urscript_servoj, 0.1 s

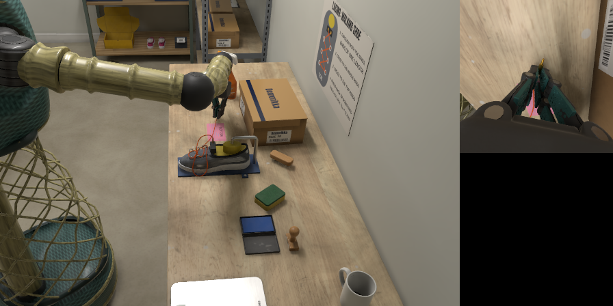R joints 79 45 83 87 -95 -81 -163, 789 -284 43, -11 -5 -99, 44 -90 0, 6. Torso joints 776. Base. Camera -181 -1414 1032, 53 57 -63, 75 -66 4
servoj([1.3799, 0.7900, 1.4432, 1.5267, -1.6589, -1.4131, -2.8398])
rq_move(241)
set_torso([0.776])
set_base([0.000, 0.000, 0.0000])

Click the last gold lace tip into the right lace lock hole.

servoj([1.3782, 0.7998, 1.4686, 1.5456, -1.6626, -1.4371, -2.8282])
rq_move(254)
set_torso([0.777])
set_base([0.000, 0.000, -0.0003])
